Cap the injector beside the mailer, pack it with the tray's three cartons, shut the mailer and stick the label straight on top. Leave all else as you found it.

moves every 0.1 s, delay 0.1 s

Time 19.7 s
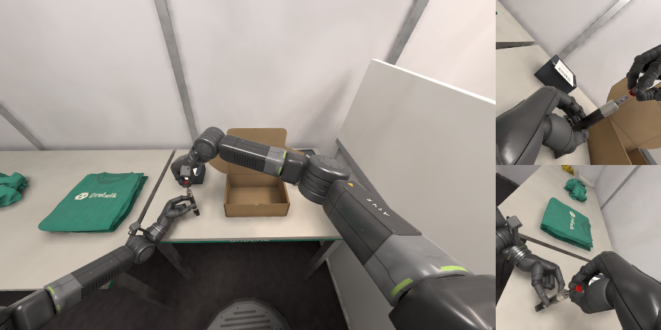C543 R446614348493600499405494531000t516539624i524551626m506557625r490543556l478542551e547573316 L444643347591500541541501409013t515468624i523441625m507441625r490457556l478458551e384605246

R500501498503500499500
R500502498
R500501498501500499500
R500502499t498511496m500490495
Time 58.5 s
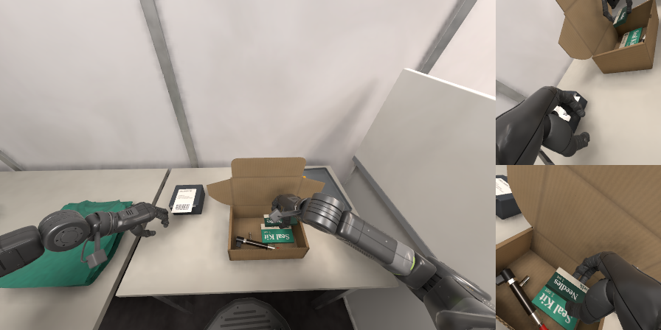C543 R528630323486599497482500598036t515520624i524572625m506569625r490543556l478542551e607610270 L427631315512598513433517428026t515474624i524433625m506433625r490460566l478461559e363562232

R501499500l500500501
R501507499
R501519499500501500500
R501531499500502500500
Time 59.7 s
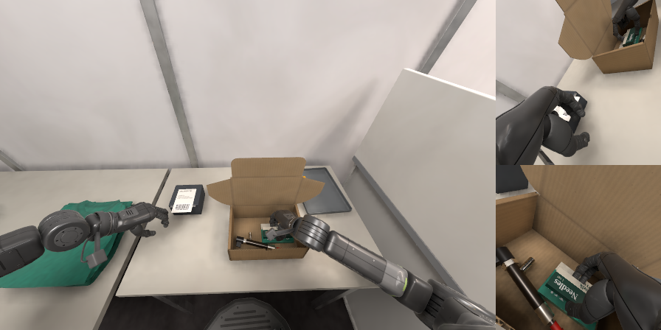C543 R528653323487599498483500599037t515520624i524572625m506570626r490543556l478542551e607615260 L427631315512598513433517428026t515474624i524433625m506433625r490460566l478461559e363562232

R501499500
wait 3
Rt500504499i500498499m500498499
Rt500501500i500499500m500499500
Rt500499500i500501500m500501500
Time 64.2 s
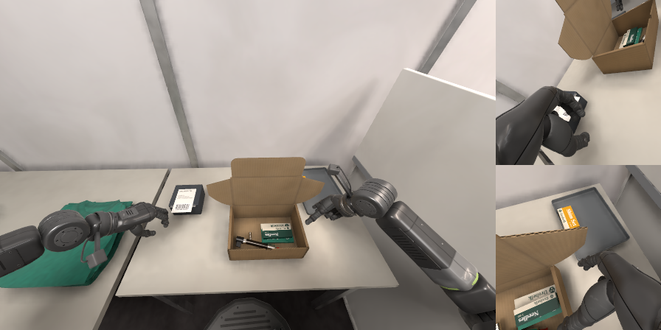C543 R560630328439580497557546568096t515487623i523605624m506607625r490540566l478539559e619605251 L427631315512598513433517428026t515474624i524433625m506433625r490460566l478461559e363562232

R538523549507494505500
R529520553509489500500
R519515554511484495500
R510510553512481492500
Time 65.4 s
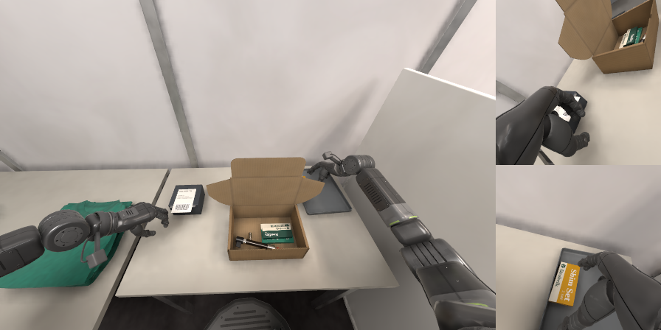C543 R575642379461592496509509599096t515487623i523605624m506607625r490540566l478539559e605604280 L427631315512598513433517428026t515474624i524433625m506433625r490460566l478461559e363562232

R490510513506492492500
R494511506503496495500
R498506502
R500500500501499500500
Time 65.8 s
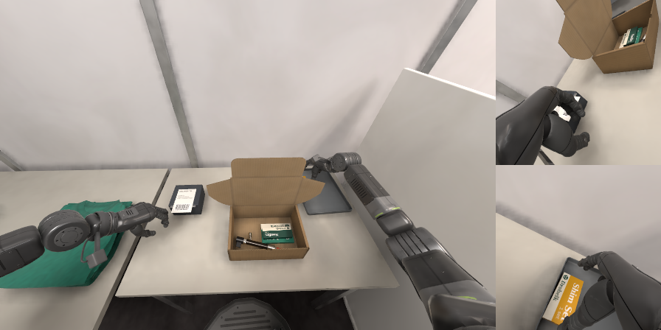C543 R571645386474597499496500600096t515487623i523605624m506607625r490540566l478539559e601604285 L427631315512598513433517428026t515474624i524433625m506433625r490460566l478461559e363562232

hold
hold
R500499500
hold
R499504500500501497500
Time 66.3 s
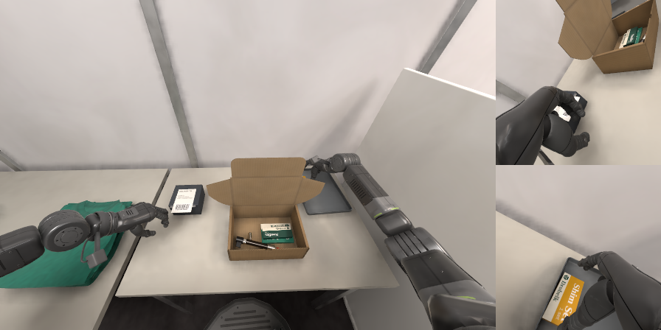C543 R571645386474597500495499600096t515487623i523605624m506607625r490540566l478539559e600604285 L427631315512598513433517428026t515474624i524433625m506433625r490460566l478461559e363562232

R498512499501501493500
R497518498502501492500
R498520499502500494500
R499517499501500496500
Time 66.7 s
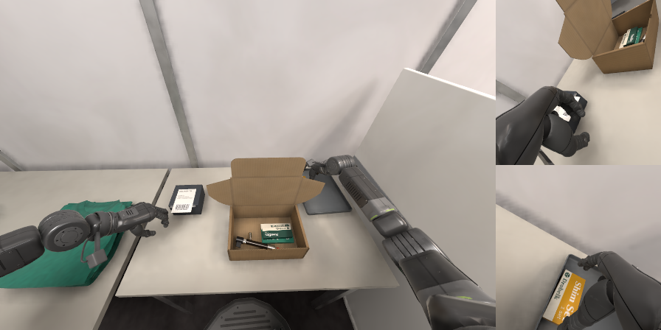C543 R570649386481598501497498600096t515487623i523605624m506607625r490540566l478539559e599606285 L427631315512598513433517428026t515474624i524433625m506433625r490460566l478461559e363562232

R500513499
R501509499
R501508500
R500506500
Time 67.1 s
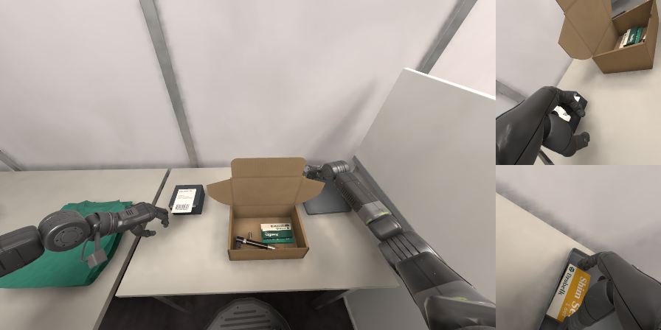C543 R570655386484599502496497600096t515487623i523605624m506607625r490540566l478539559e598607284 L427631315512598513433517428026t515474624i524433625m506433625r490460566l478461559e363562232

hold
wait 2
Rt500510502i500496501m500494500
hold
Rt500504501i500496501
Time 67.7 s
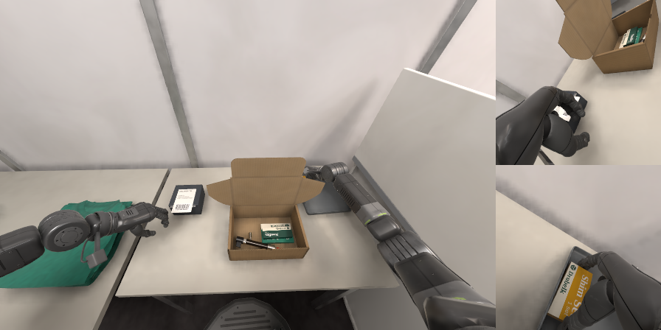C543 R570657386484599503496497600096t515489623i523605625m506606625r490540566l478539559e597608284 L427631315512598513433517428026t515474624i524433625m506433625r490460566l478461559e363562232

Rt500503501i500497501m500499500
Rt500508502i500495502m500497501r500500499
Rt501514503i500493502m500495501r500500497l501500497
Rt501516503i500492502m500494501
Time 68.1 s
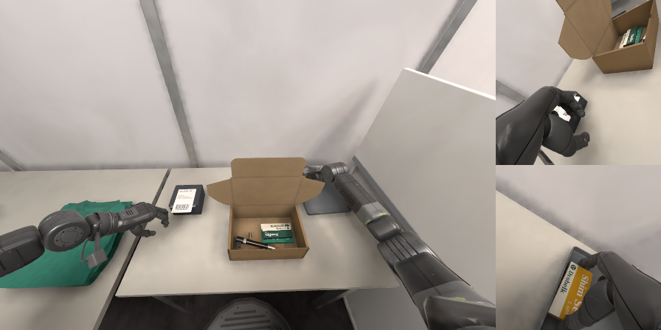C543 R570657386484599502496497600096t515491624i524604625m507604625r490540565l478539559e597608284 L427631315512598513433517428026t515474624i524433625m506433625r490460566l478461559e363562232

Rm500493501r500500497
R501493500r500500497l501501498
R502482500i499492502l501501498
R504472498498501501500r500500497l500500498
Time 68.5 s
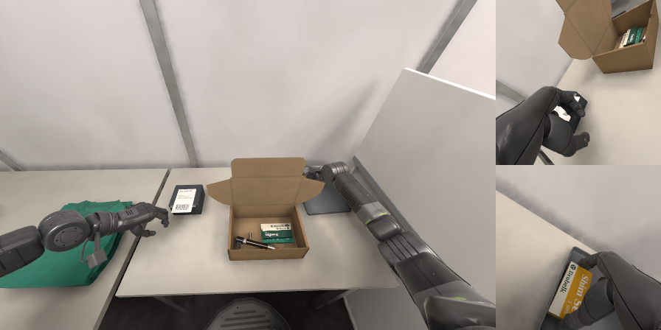C543 R570656386485599502496497600096t515493624i524603625m507603625r490540562l479540556e597608284 L427631315512598513433517428026t515474624i524433625m506433625r490460566l478461559e363562232

R506469494494501502500r500500497l500500498
R507476487489502505500
R509487480484504508500i500492502r500501498l500501498
R510495473481505512500
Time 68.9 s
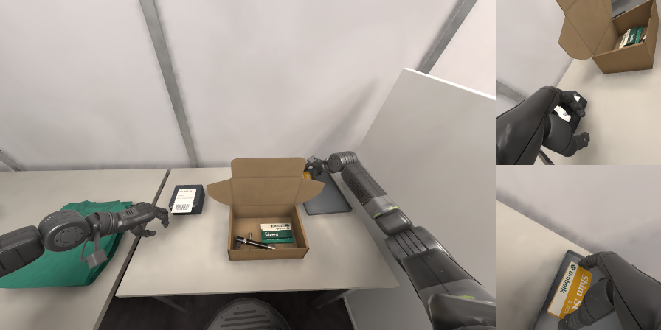C543 R573646382480598492499508600096t515493624i523603625m507603625r490540559l479540553e601604286 L427631315512598513433517428026t515474624i524433625m506433625r490460566l478461559e363562232

R510498467480504514500
R510499461482502516500r500501498l500501498
R510498455484500518500
R509496451488497520500
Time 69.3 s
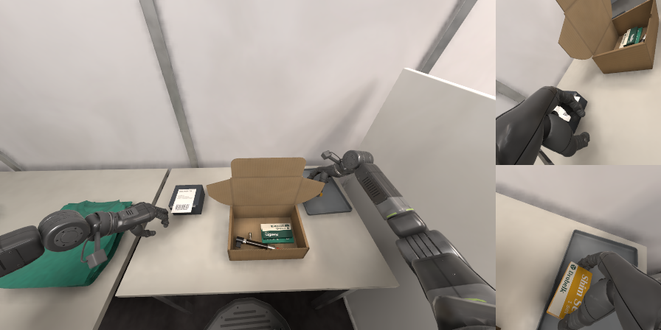C543 R575645367460587469499533594096t515493624i524603625m507603625r490541557l478541551e605602283 L427631315512598513433517428026t515474624i524433625m506433625r490460566l478461559e363562232

R506493447492494521500r499502499
R503490444496492522500
R499487442501490521500
R495484444507487519500
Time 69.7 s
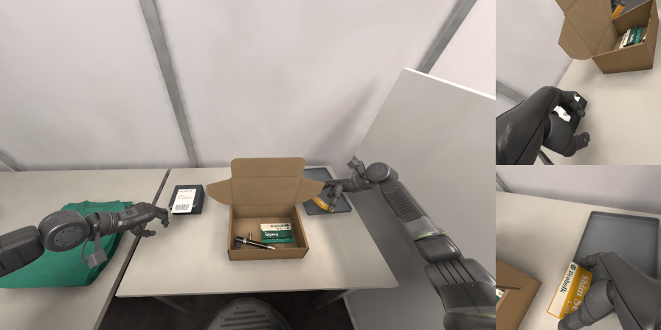C543 R577641345441569458481539590096t515493624i524603625m507603625r490543556l478542551e613604269 L427631315512598513433517428026t515474624i524433625m506433625r490460566l478461559e363562232

R492482448511486516500
R488482454514485513500
R484481459517485509500
R481482466519486504500
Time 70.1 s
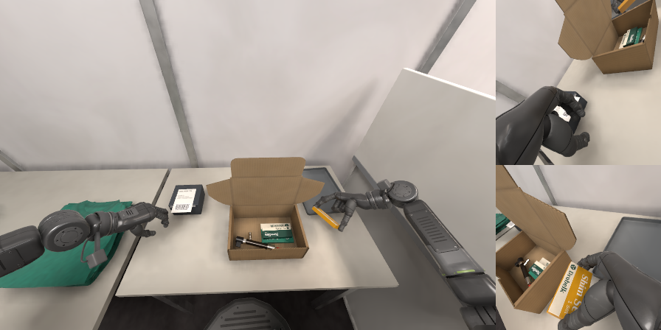C543 R573634325436563456457518588096t515493624i524603625m507603625r490543556l478542551e618607250 L427631315512598513433517428026t515474624i524433625m506433625r490460566l478461559e363562232

R479483471520486501500
R476485477519487497500
R473486483519488494500
R471488488518489490500
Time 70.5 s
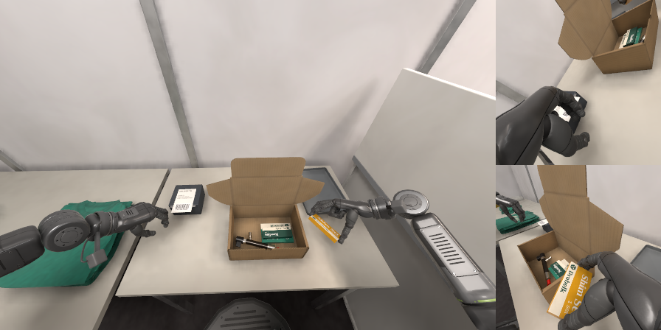C543 R564628314445575464441495581096t515493624i524603625m507603625r490543556l478542551e618608239 L427631315512598513433517428026t515474624i524433625m506433625r490460566l478461559e363562232

R468490493518490487500
R465493498516492485500
R461496504514494483500
R457499510513495482500
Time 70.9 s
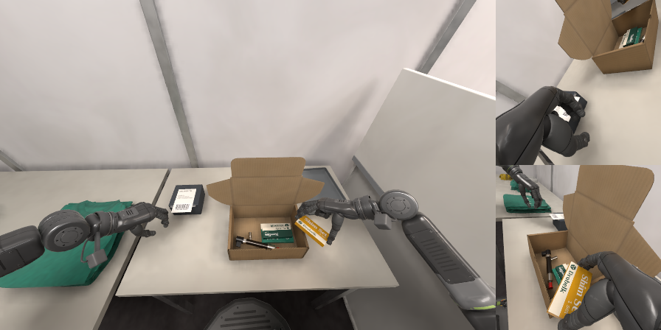C543 R551625312465591478429490570096t515493624i524603625m507603625r490543556l478542551e619608240 L427631315512598513433517428026t515474624i524433625m506433625r490460566l478461559e363562232

R454502516511496483500
R457504518507498487500
R465504516504499493500
R479503511502499497500
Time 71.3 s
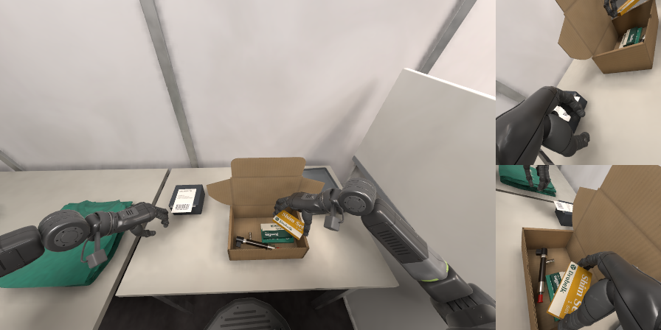C543 R535627318486598489424497565096t515493624i524603625m507603625r490543556l478542551e613611258 L427631315512598513433517428026t515474624i524433625m506433625r490460566l478461559e363562232

R491501505
hold
hold
hold
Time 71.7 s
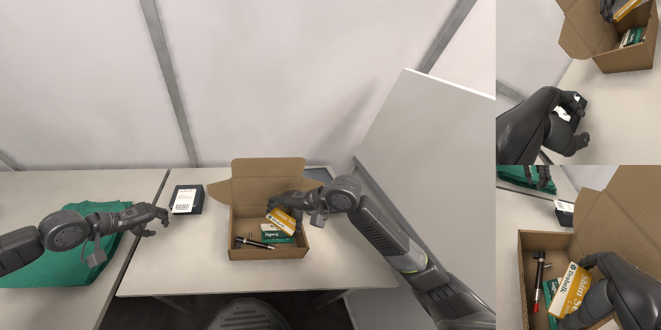C543 R531627320488599490424497565096t515493624i524603625m507603625r490543556l478542551e608613263 L427631315512598513433517428026t515474624i524433625m506433625r490460566l478461559e363562232

hold
hold
R501500500
hold
R502500501
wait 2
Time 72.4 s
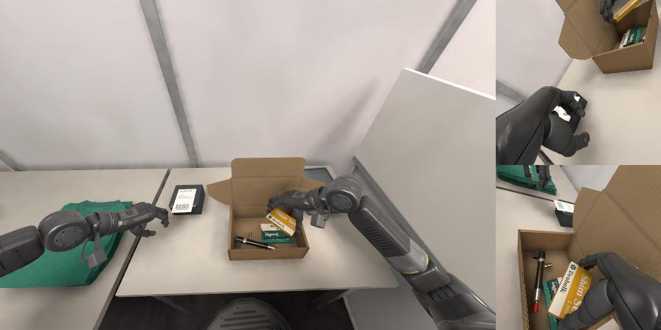C543 R531627320488599490424497565096t515493624i524603625m507603625r490543556l478542551e608613263 L427631315512598513433517428026t515474624i524433625m506433625r490460566l478461559e363562232

hold
R499512501
R498525502
R498536502
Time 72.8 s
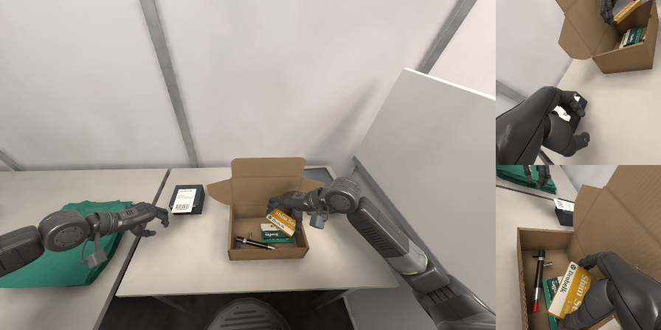C543 R531631321488599490424497565096t515493624i524603625m507603625r490543556l478542551e608613262 L427631315512598513433517428026t515474624i524433625m506433625r490460566l478461559e363562232

R499540502e493512483
R500537501
R500529500
R501520500
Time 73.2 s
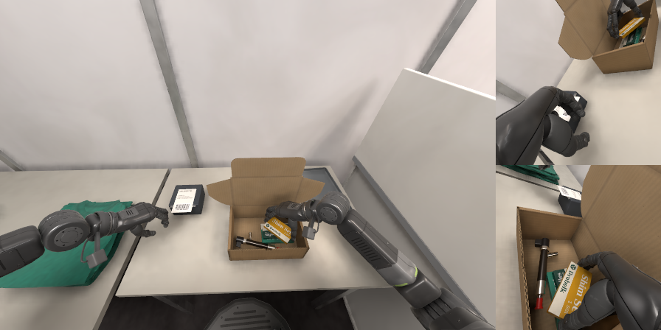C543 R530646321488599490424497565096t515493624i524603625m507603625r490543556l478542551e606617256 L427631315512598513433517428026t515474624i524433625m506433625r490460566l478461559e363562232

R501514500
R501507500
R500502500
hold
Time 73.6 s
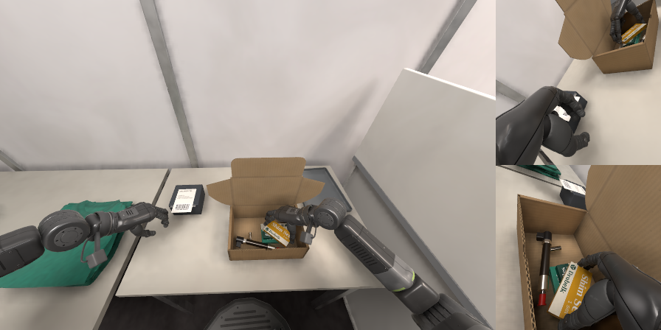C543 R530651321488599490424497565096t515493624i524603625m507603625r490543556l478542551e605618254 L427631315512598513433517428026t515474624i524433625m506433625r490460566l478461559e363562232

hold
Rt500507501i499496501m500497500
R500499501t501500500i501500500m500500501
Rt500499500i500501500m500501500
Rt500499500i500502500m500502500
R501500501t500499500i500502500
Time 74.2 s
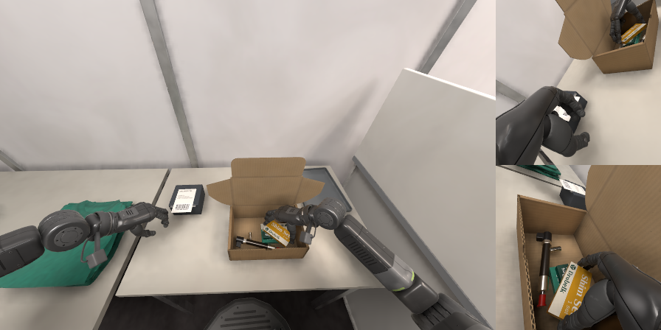C543 R530651321488599490424497565096t515491624i524605625m507604626r490543556l478542551e605619254 L427631315512598513433517428026t515474624i524433625m506433625r490460566l478461559e363562232

Rt500499499i500502499m500501500
Rt500498499
hold
Rr500499502l500499501
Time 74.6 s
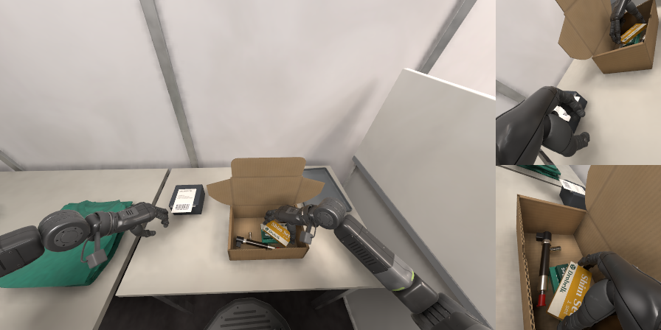C543 R530651321488599490424497565096t515489623i524607624m507606626r490543556l478542551e605619254 L427631315512598513433517428026t515474624i524433625m506433625r490460566l478461559e363562232

Ri500499501r500498504l500498504
Rm500501500l501498506
Rr500499506l500500504
Rl501500502
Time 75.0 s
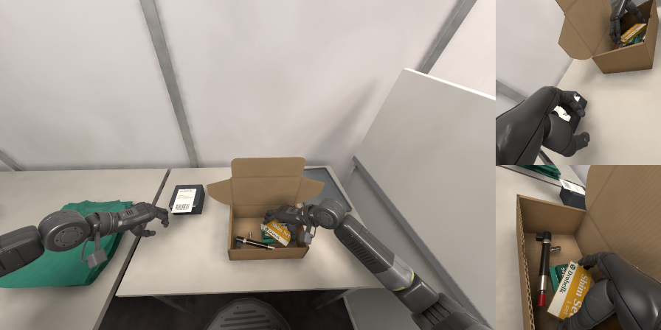C543 R530651321488599490424497565096t515488623i524607624m507606626r490541559l478540554e605619254 L427631315512598513433517428026t515474624i524433625m506433625r490460566l478461559e363562232

Rl500500502
Rr500500502
Rr500500502l500500502
hold
hold
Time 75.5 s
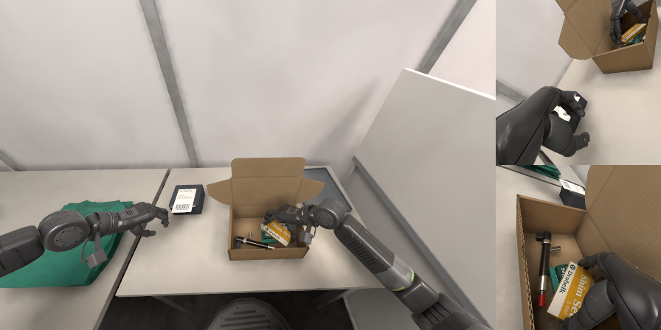C543 R530651321488599490424497565096t515488623i524605625m507606626r490541565l478540558e605619254 L427631315512598513433517428026t515474624i524433625m506433625r490460566l478461559e363562232

Ri500502499l501499501
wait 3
Ri500503499
hold
Ri500504499
Ri500501500r500500501
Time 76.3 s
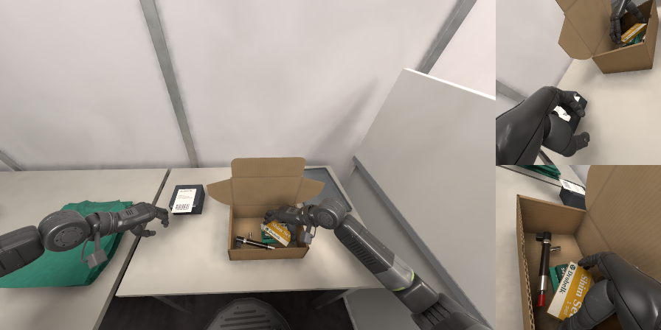C543 R530651321488599490424497565096t515488623i524607624m507606626r490541565l479539559e605619254 L427631315512598513433517428026t515474624i524433625m506433625r490460566l478461559e363562232

Ri500499500
hold
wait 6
R500497501
R500493501
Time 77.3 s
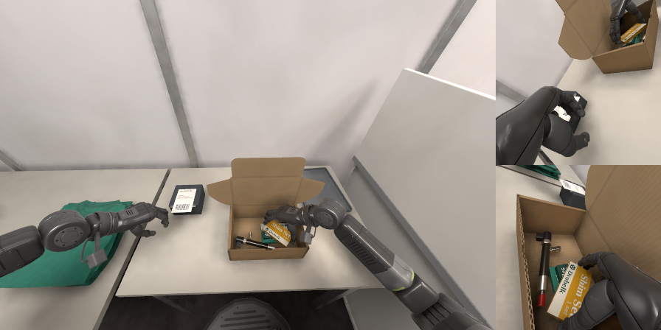C543 R530651321488599490424497565096t515488623i524606624m507606626r490541566l479539559e605619254 L427631315512598513433517428026t515474624i524433625m506433625r490460566l478461559e363562232

R500487500
R501481500
R500483500
R500490500
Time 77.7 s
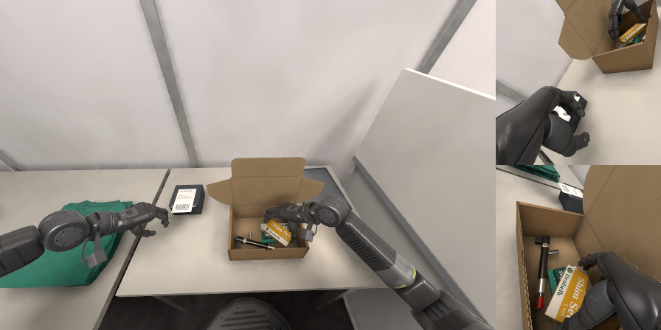C543 R530646321488599490424497565096t515488623i524606624m507606626r490541566l479539559e606618256 L427631315512598513433517428026t515474624i524433625m506433625r490460566l478461559e363562232

hold
hold
hold
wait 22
R501487499t500509502i500492502m499497500
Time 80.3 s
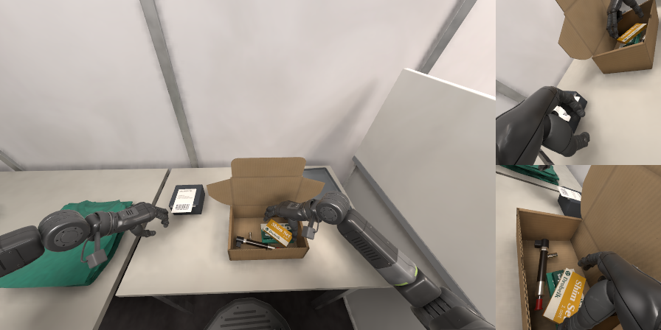C543 R530644321488599490424497565096t515488623i524606624m507606626r490541566l479539559e606617257 L427631315512598513433517428026t515474624i524433625m506433625r490460566l478461559e363562232

R502475497500501501500t500515502i500486502m499491500
R504467494498505504500t500517501i500485501m500488500
R506468491497508508500t500513500i500489500m500489500
R507472489496510511500t500511500i500490500m500489500
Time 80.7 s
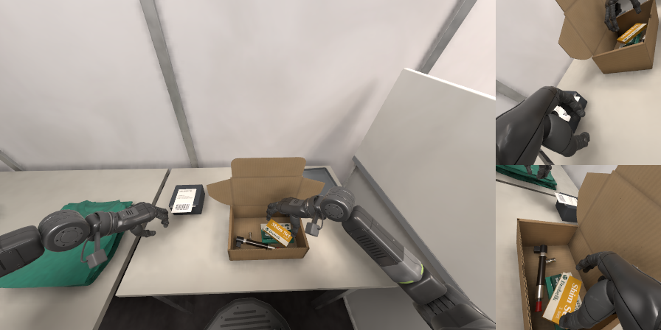C543 R531636320486598490426496567080t515501625i524593626m506598626r490541566l479539559e608615258 L427631315512598513433517428026t515474624i524433625m506433625r490460566l478461559e363562232

R507477490496511511500t500512500i500489500m500488500
R506482492496509509500t500515500i500489500m500488500e504500484
R505487494497506506500t500512500i500489500m500488500
R503493497499504504500t500510500i500488500m500488500
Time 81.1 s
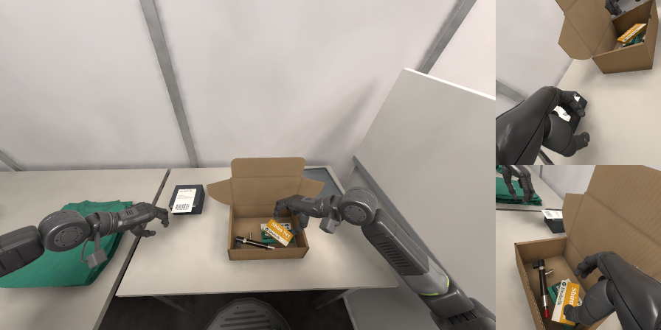C543 R532626316470595488437490577051t515516624i524580626m506584626r490541566l479539559e611614252 L427631315512598513433517428026t515474624i524433625m506433625r490460566l478461559e363562232

Rt500502500i500494500m500487500
R500500501500500500500t500502500i500494500m500494500
Rt500502500m500495500
Rt500504499i500496499m500499499
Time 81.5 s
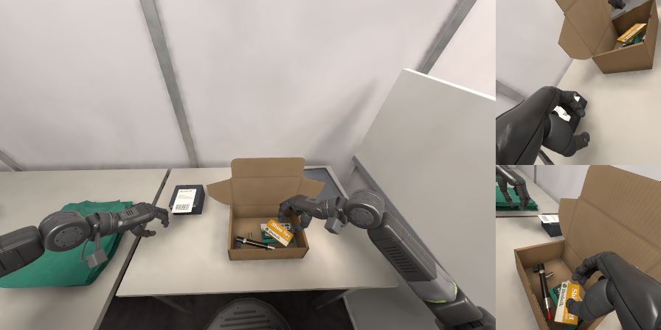C543 R533624315467594488440488579031t515524625i524570626m506570626r490541566l479539559e611614250 L427631315512598513433517428026t515474624i524433625m506433625r490460566l478461559e363562232

Rt500500499i500499500 B497501499
Rt500501500m500499500 B487503498
Ri500501500 B473507496
R500497495500500500500 B461510494
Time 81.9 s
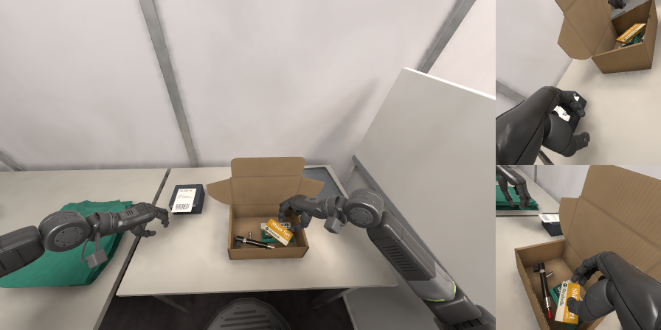C543 R533624315467594488439489579027t515526624i524567626m506569625r490541566l479539559e611614248 L427632314512599512433517428026t515474624i524433625m506433625r490460566l478461559e363562230

B452513492
B448514491
B448514491
B453512492
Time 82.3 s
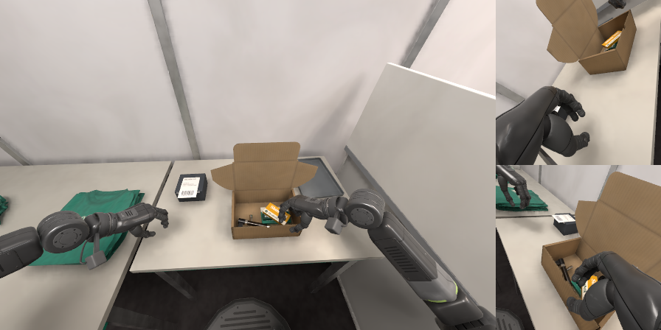C543 R533624315467594488439489579026t515526624i524567625m506568625r490541566l479539559e611614250 L427631314512598513433517428026t515474624i524433625m506433625r490460566l478461559e363561232

B463510493
B474507495
B488503498
hold
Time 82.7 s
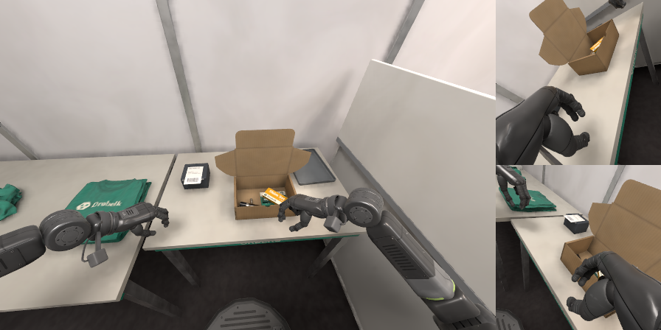C542 R533624316467594488439489579026t515526624i524567625m506568625r490541566l479539559e611614252 L427631316512598513433518428026t515474624i524433625m506433625r490460566l478461559e364562235

hold
hold
hold
hold
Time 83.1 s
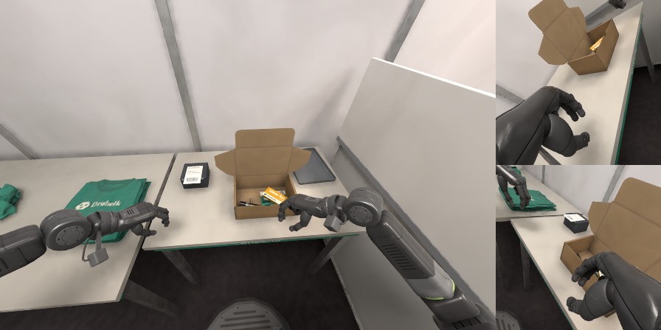C543 R533624315467594487439489579026t515526624i524567625m506568625r490541566l479539559e611614249 L427631315512599513433517428026t515474624i524433625m506433625r490460566l478461559e363562231

hold
hold
hold
R509498513499502502500 L506496514499497496500
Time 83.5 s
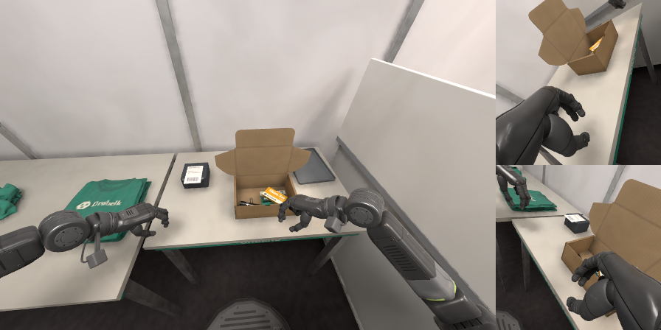C543 R533624315467594488439489579026t515526624i524567625m506568625r490541566l479539559e611614250 L427631315512598513433518428026t515474624i524433625m506433625r490460566l478461559e363562233

R518495524498504504500 L512491526497494492500
R528493537497508507500 L516488536496490488500
R534492545496511510500 L517487539495486485500
R539492547495514513500 L517488538494484483500
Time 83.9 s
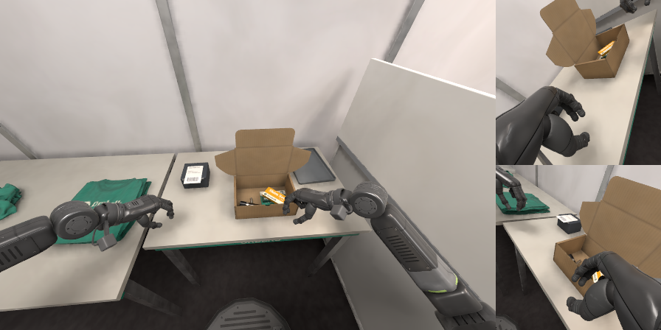C543 R539622323462592488445488582026t515526624i524567625m506568625r490541566l479539559e612613252 L431628323520597511441521422026t515474624i524433625m506433625r490460566l478461559e364566238

R542491547494515515500 L517487537495484482500
R543491546494516515500 L516488536495484482500
R543491546494517515500 L516488535495484482500
R542492546495517514500 L516488536494484481500
